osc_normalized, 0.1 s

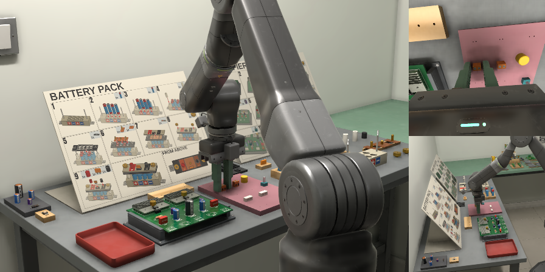R 517 -351 15, 0 0 -100, -20 -98 0, 22. Base. Camera -312 769 529, 60 -76 -27, -79 -62 -1

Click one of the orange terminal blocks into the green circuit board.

[0.000, 0.000, 0.000, 0.000, 0.000, 0.000, 0.88, 0.000, 0.000, 0.000]
